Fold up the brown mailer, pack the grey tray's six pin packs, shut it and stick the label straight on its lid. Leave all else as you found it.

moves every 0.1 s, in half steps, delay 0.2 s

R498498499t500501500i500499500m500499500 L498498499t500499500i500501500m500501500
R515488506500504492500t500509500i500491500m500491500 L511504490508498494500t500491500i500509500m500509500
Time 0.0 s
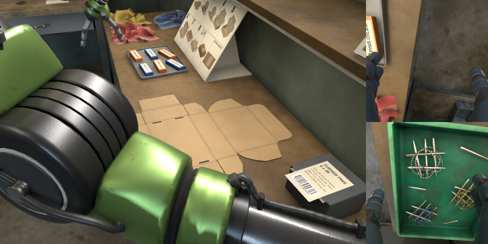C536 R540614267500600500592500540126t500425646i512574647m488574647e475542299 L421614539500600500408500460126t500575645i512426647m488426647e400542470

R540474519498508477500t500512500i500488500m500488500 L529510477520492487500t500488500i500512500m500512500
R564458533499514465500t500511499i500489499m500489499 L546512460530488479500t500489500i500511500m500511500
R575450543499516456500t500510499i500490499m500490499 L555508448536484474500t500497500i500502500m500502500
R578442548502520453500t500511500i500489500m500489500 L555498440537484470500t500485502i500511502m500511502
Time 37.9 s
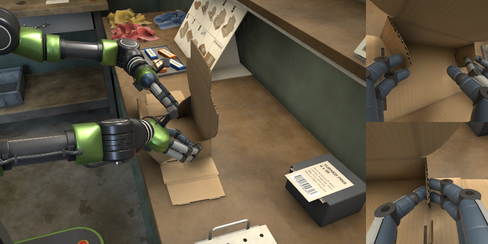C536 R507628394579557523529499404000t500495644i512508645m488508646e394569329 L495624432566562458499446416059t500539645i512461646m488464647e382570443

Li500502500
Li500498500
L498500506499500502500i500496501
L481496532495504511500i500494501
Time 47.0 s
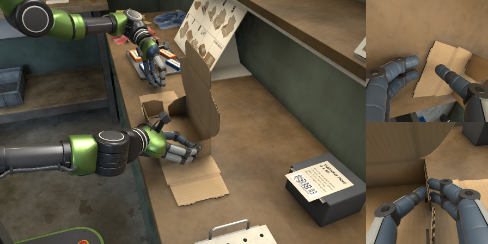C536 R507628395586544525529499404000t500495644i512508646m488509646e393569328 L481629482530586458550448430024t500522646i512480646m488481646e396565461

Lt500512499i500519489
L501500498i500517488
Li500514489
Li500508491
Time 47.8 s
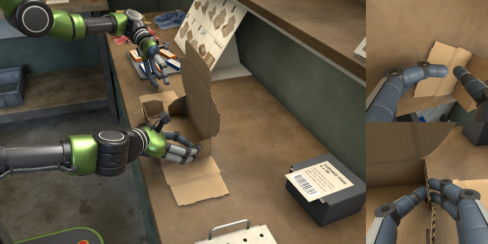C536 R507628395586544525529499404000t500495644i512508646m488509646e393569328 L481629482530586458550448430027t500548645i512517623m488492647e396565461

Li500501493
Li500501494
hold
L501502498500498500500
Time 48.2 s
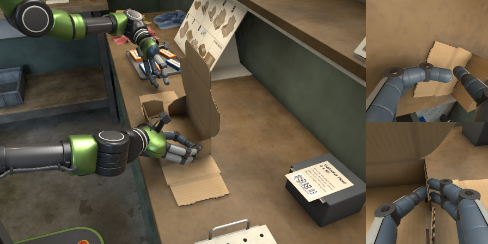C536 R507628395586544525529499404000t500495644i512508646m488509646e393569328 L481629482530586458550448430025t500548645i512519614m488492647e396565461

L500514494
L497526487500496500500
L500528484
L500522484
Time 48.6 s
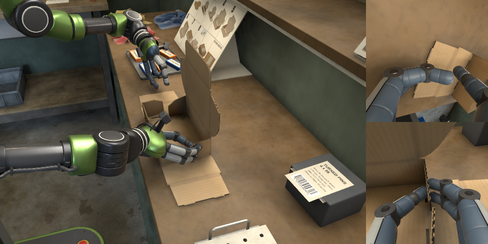C536 R507628395586544525529499404000t500495644i512508646m488509646e393569328 L480630481530585458550448431025t500548645i512520612m488492647e395565460

L504512485
L504504485
L506502485m500499500
L505500483
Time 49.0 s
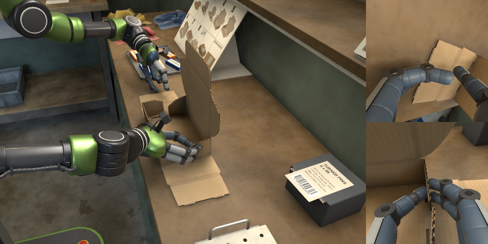C536 R507628395586544525529499404000t500495644i512508646m488509646e393569328 L480634479531585458551448431025t500548645i512520612m488493646e395566460

L505496483
L504490485m500502500
L502482484m500506499
L502474484m500511498
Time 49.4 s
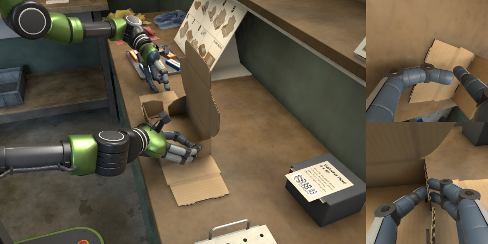C536 R507628395586544525529499404000t500495644i512508646m488509646e393569328 L481633478531586459551448431027t500548645i512520612m488488647e395566459

L503466482m500517495
L506462479
L507462475
L508466469
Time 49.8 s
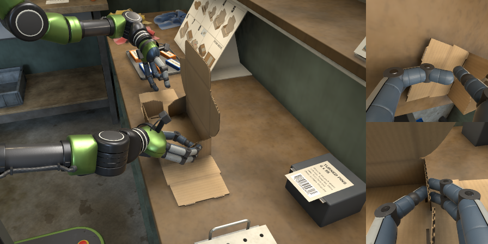C536 R507628395586544525529499404000t500495644i512508646m488509646e393569328 L481628477531586459551449431029t500548645i512520612m488485650e393567457

L509470465
L512476462
L512482464
L509486475
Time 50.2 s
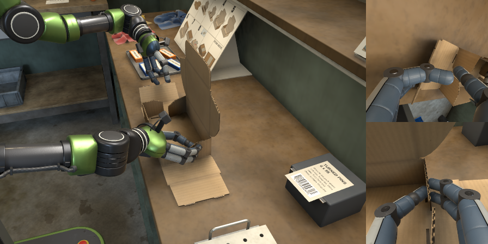C536 R507628394586544525529499404000t500495644i512508646m488509646e393569329 L482622474531586459551449431023t500548645i512520612m488496646e391567455

L497494510
L488504544
L484530562
L485554558
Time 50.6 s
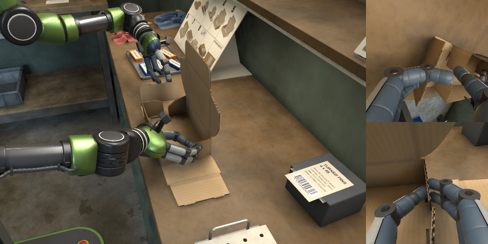C536 R507628394586544525529499404000t500495644i512508646m488509646e393569328 L483620471531586458551448431021t500548645i512520612m488502644e390568453

L491568535
L496568514
L500550500
hold
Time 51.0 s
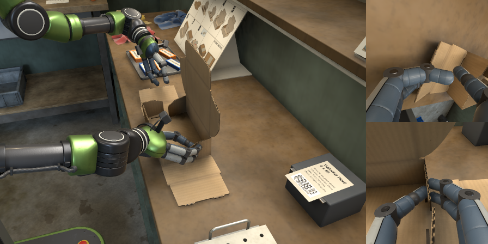C536 R507628394586544525529499404000t500495644i512508646m488509646e393569328 L480628480531585458551448431020t500548645i512520612m488502644e393566458

hold
hold
hold
Lm500497501
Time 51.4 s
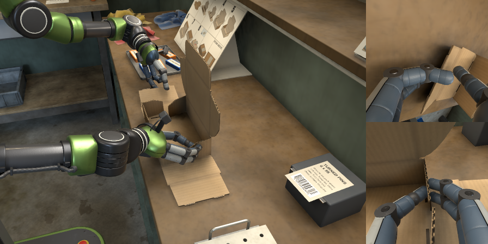C536 R507628394586544525529499404000t500495644i512508646m488509646e393569328 L480633480531585458551448431020t500548645i512520612m488502644e395566460

Lm500492502
Lm500491502
Lm500493502
Lm500496501
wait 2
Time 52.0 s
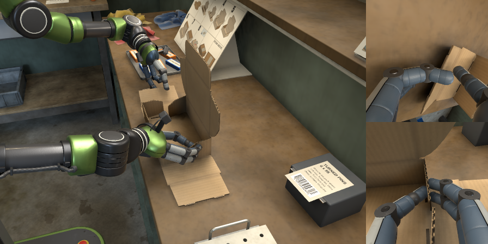C536 R507628394586544525529499404000t500495644i512508646m488509646e393569328 L480633480531585458551448431024t500548645i512520612m488494646e395566459

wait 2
Rt500522487i500480490m500480490 L508500479
Rt500519490i500483492m500483492 L513498460
Rt500516491i500485493m500485493 L516480446
Rt500514493i500487494m500486494 L517458444
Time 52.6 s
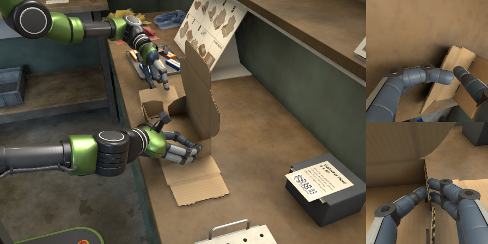C536 R507628395586544525529499404000t500495644i512508646m488509646e393569328 L481633478531585458551448431025t500548645i512520612m488492646e395566459

Rt500513494i500488495m500487495 L516438448
Rt500512494i500489495m500488495 L515430450
Rm500489495 L515432450497502497500
Rt500511495i500490496 L516440448495504497500i500499502m500505499
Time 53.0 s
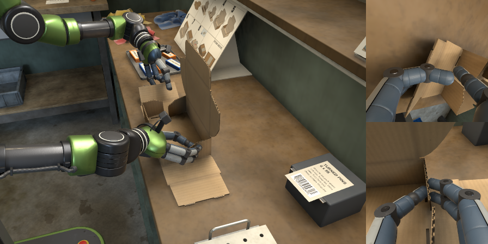C536 R507628394586544525529499404000t500495644i512509646m488509647e393569328 L483627470531586459551448431026t500548645i512520611m488490647e392567454

Rm500489496 L516448448493506494500i500500501m500507498
L514454446492508492500
R496514499501500496500 L512462445493510488500m500507498
R498508499502500492500t500510495i500490496m500489496 L512470445496510484500m500505498
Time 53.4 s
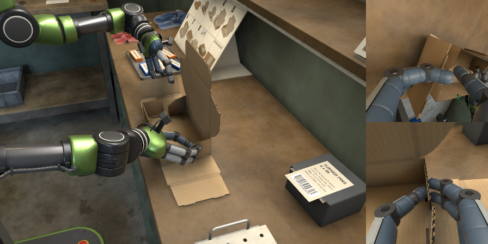C536 R507628394586545525529500404000t500494644i512509647m488509647e393569328 L485617463532584456549446431025t500548645i512520612m488492647e389568451

R500504500503500490500 L511476443499512481500m500502498
R500498500503500488500 L511480443503512480500m500498500
R502494501504500486500m500490496 L509482442507510481500m500494501
R502490501504500485500 L507486444510510484500m500492503
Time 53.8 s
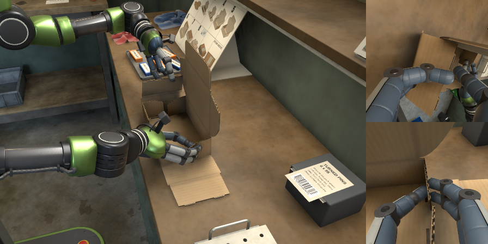C536 R507628395587543526529499404000t500494644i512509647m488509647e393569328 L488612454536581453540441430023t500548645i512520612m488496645e388569449

R502492501 L505490443514508487500m500492503
R500494500 L503494443516508488500
L505498443522506487500m500497502
L503508443526506488500m500501501
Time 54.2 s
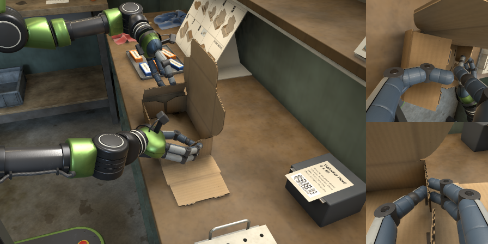C536 R507627395589538526529499404000t500494644i512509647m488509647e393569328 L489610445540580456531443424026t500548645i512520612m488490647e384569446

L502520445534506490500m500504500
L501528449536506491500m500506499
L500524463529504493500m500507498
L499514479m500506497
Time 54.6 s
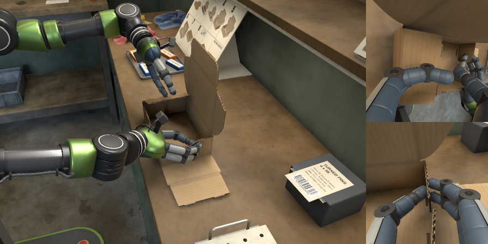C536 R507627395589537526529499404000t500494644i512509647m488509647e393569328 L490611437543584467525453415026t500548645i512520612m488491648e380570443

Lm500502498
Lm500497500
Lm500493502
Lm500491503
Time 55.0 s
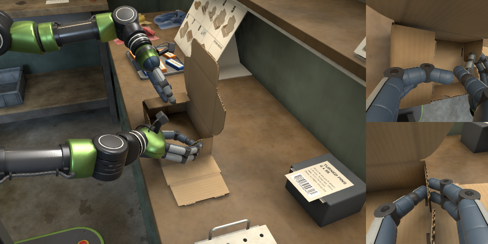C536 R507627395589537526529499404000t500494644i512509647m488509647e393569328 L490614434545586475523461411022t500548645i512520612m488498644e378570441

L497496503498500501500m500485506
L495474528486500507500m500484506
L491452558474498512500m500486505
L485444593467496514500m500491504
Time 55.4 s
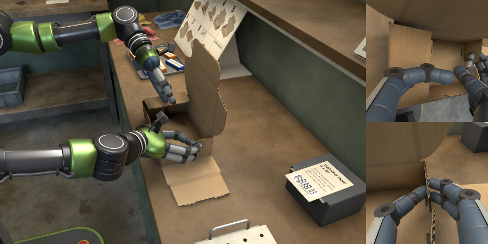C536 R507627395589537526529499404000t500494644i512509647m488509647e393569328 L490613434545586474523461411026t500548645i512520612m488491647e378570441

L479450619469496515500m500500501
L467466632474498514500m500503500
L458482636478500511500
L445504630484502506500m500502500
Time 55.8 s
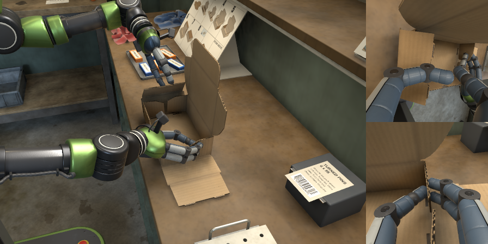C536 R507627395589537526529499404000t500494644i512509647m488509647e393569328 L488606447539583461528449419030t500548645i512520612m488482650e383570444

L436526624491504504500
L437546620496506501500
L445562612
L464584581
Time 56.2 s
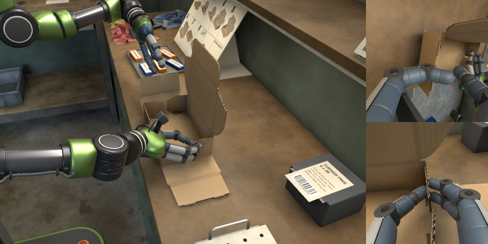C536 R507627395589537526529499404000t500494644i512509647m488509647e393569328 L480607468536581453529443423029t500548645i512520612m488485650e388569451

L480598542
L499586489498500499500
L512554445497502497500
L527514416495506495500
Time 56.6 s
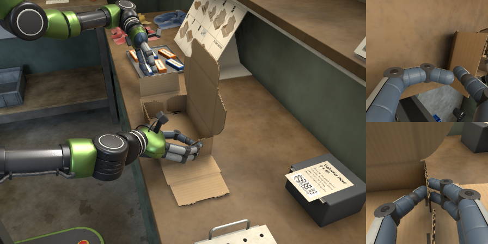C536 R507627395589537526529499404000t500494644i512509647m488509647e393569328 L474620480535580452527442423029t500548645i512520612m488485650e391567458

L533484401496512491500
L538476396495516488500
L538482396497516487500
L532498397506514487500t500501500
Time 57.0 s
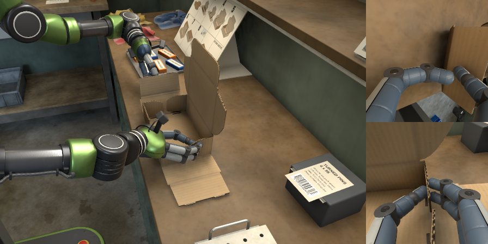C536 R507627395589537526529499404000t500494644i512509647m488509647e393569328 L478623468536578449523440424029t500548645i512520612m488485650e391567456

L522510400517512490500
L514514417530506496500t500502501
L509510436539500502500t500501501
L506506454544492507500t500500501
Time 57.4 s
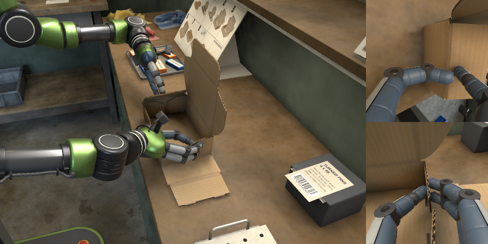C536 R507627395589537526529499404000t500494644i512509647m488509647e393569328 L484622452536578449513442420029t500549645i512520612m488485650e390568451

L504504468547488510500t500497501
L504504476546486512500t500495500
L505504483548486513500t500494499
L504504486549486511500t500495499
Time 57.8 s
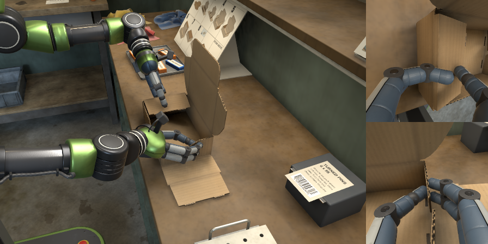C536 R507627395589537526529499404000t500494644i512509647m488509647e393569328 L485624445534589470518462409030t500550646i512520612m488485650e384569445

L503502490545488510500t500497498
L500502494533490507500t500501499
L499502496t500504500i500500499
Lt500507501
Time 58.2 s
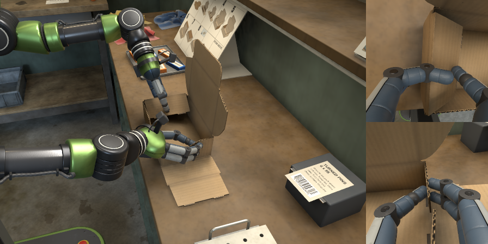C536 R507627395589537526529499404000t500494644i512509647m488509647e393569328 L485624444529595495526487404026t500545645i512519612m488485650e381570442

Rm500491497 Lt500508502i500502498
Lt500506502
Lt500501502i500503498
hold
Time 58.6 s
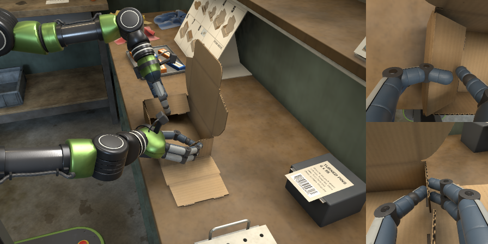C536 R507627395589538526529499404000t500494644i512509647m488509647e393569328 L485624444528596501528493404034t500554646i512519612m488485650e380570442

L497504497506500502500
L495504495518496503500
L496506493531492506500
L494506490542488507500
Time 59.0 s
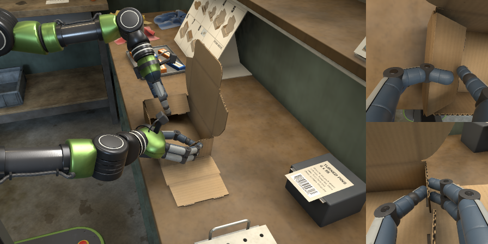C536 R507627395589537526529499404000t500494644i512509647m488509647e393569328 L485624444528596503529494404035t500555647i512520612m488485650e380570442

R498498499500500500500 L493510488545486510500i500500501
R500496500497500510500 L495518488547486510500
R500496500495500517500 L496522491541486511500i500501502
R502496501494500521500 L496522493528492510500t500498500i500502501
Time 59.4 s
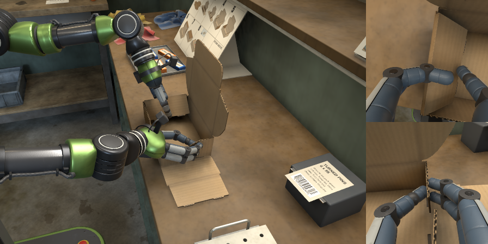C536 R507627395589538526529499404000t500494644i512509647m488509647e393569328 L485624443524594524535515407035t500554647i512519612m488485650e379570441

R500496500493500517500 Lt500497500i500504501
R500498500 Lt500497500i500505500
Li500506499
R500500500501500498500 L500500500498500499500i500506497
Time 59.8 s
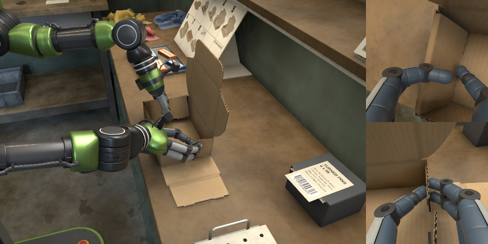C536 R507627395584547525529499404000t500494644i512509647m488509647e393569328 L485625443520590539538530413033t500552647i512519613m488485650e382570440

R500500500503500497500 Li500505495
Li500504493
R498500499 Lt500498500i500500496
Lt500497499i500497501
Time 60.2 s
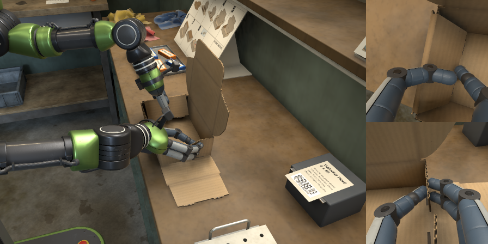C536 R507627395585547525529499404000t500494644i512509647m488509647e393569328 L485625443520590539538529412029t500551647i512524611m488485650e381570440

L496500501t500496499i500496503
R496502499499500504500 L494506500501500502500t500496499i500497503
R497504497497500505500 L492512500503500503500t500496500i500498502
L492512500t500496500
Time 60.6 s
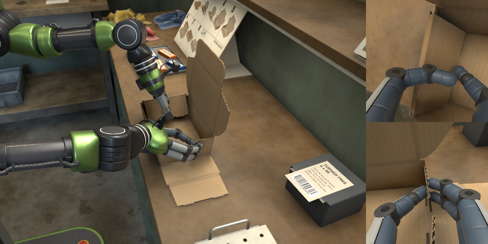C536 R507627395585547525529500404000t500494644i512509647m488509647e393569328 L486625443520590539538529412028t500548646i512521610m488485650e382570440

Li500498503
R498502499 Lt500497499i500496505
Li500495507
Li500493509
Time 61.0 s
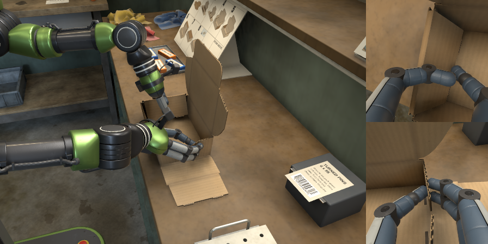C536 R507627394584549525529499404000t500494644i512509647m488509647e393569328 L485626443519590540538531413025t500545646i512521610m488485650e382570440

Li500493509
Lt500489500i500500493m500509495
Lt500479500i500502490m500514494
Lt500482500i500502492m500512495
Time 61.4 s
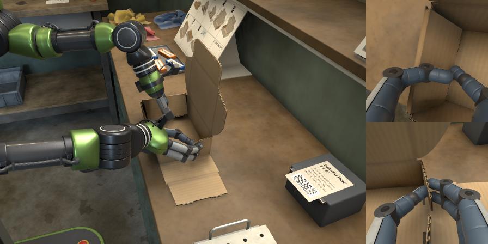C536 R507627394584549525529499404000t500494644i512508646m488510647e393569328 L485626442519590540538531413025t500543645i512519613m488483651e382570440

Lt500492501i500500499
Lt500501501i500498502m500509497
Lt500503501i500498501m500508497
Lt500503501i500499499m500507497
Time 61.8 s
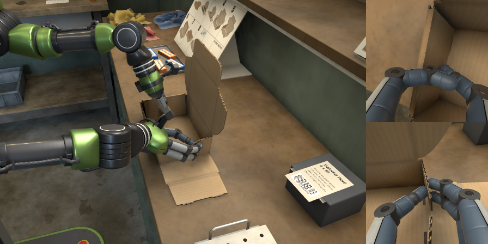C536 R507627395584549525529499404000t500494644i512509647m488510647e393569328 L485627443519590540538531413006t500528646i512521604m488488648e381570440

hold
hold
Li500500499
Li500500497
Li500500496
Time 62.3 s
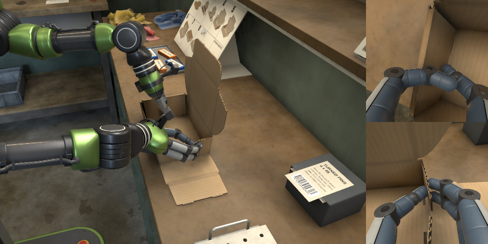C536 R507627395584549525529499404000t500494644i512509647m488510647e393569328 L485627443519590540538531413010t500531647i512520603m488488648e381570440

Lt500499500i500500496
L499500498
Rt500510496i500491496m500490495
Lt500485498i500502499m500511494
Lt500479498m500514493
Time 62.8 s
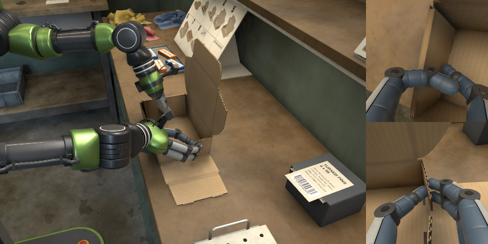C536 R507627395584549525529499404000t500494644i512509647m488510647e393569328 L485627443518590540538531413009t500531647i512520598m488489648e381570440

hold
Lt500491499m500513494
Lm500515493
Lt500495499m500515493
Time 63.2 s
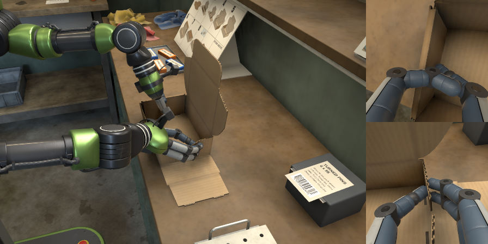C536 R507627395584549525529499404000t500494644i512509647m488510647e393569328 L484627443518590540538531413000t500519648i512522597m488491646e381570440

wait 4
L498498499488504497500
L498496501477508494500
L497494503465510491500
L497492503462512488500
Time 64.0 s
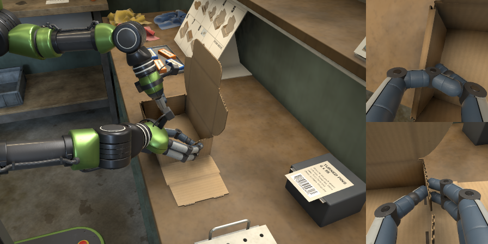C536 R507627395584549525529499404000t500494644i512509647m488510647e393569328 L485627443519590539537530412000t500519648i512522597m488491646e381570440

L497490503460512487500i500499501
L498492501462512488500i500498503
L498494501472508490500i500497504
L498496499i500497506
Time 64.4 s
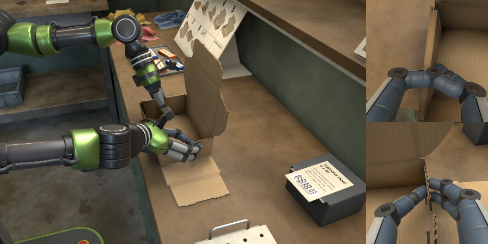C536 R507627395584549525529499404000t500494644i512509647m488510647e393569328 L484626443526595519532510406000t500519648i512523596m488492646e378570441

Li500497506
hold
hold
L499498498500500500500
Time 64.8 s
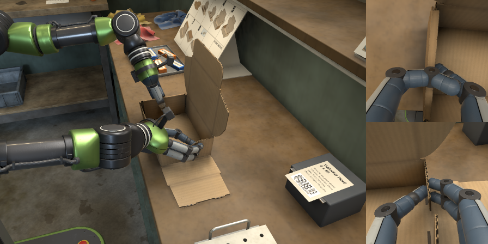C536 R507627395584549525529499404000t500494644i512509647m488509647e393569328 L484626443530595507529497404000t500519648i512521598m488492645e377570441

L499500498502500501500
L501502498513496506500
L501506496525492509500
L502508494536488512500
L502510492540486513500
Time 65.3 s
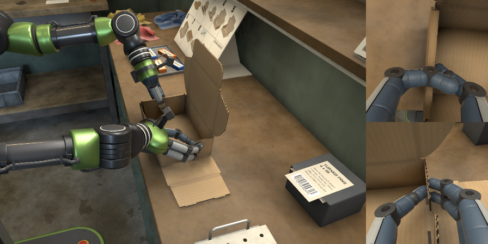C536 R507627395584549525529499404000t500494645i512509647m488509647e393569328 L484626443529595509530500404000t500519648i512520600m488493645e377570441

L502512492544484514500i500504495
L502516492542486513500i500507491
L502518494532488511500t500493498i500507492m500511494
Li500505494
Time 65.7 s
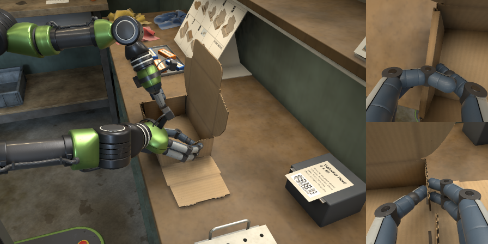C536 R507627395584549525529499404000t500494645i512509647m488509647e393569329 L484626443522593530536521409000t500520648i512520599m488493645e379570441

Lt500495499i500500501m500514493
Li500497504m500515493
hold
hold
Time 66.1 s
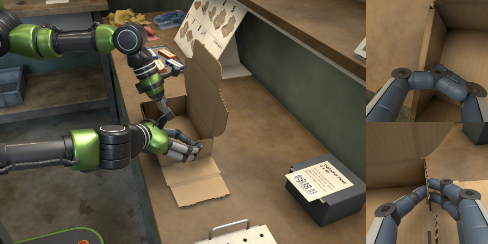C536 R507627394584549525529499404000t500494645i512509647m488509647e393569328 L485627442518590541538532413000t500518647i512525593m488491646e382570440

Lt500479492m500515492
Lt500477491
Lt500479492m500516492
Lt500483493i500499501m500518491
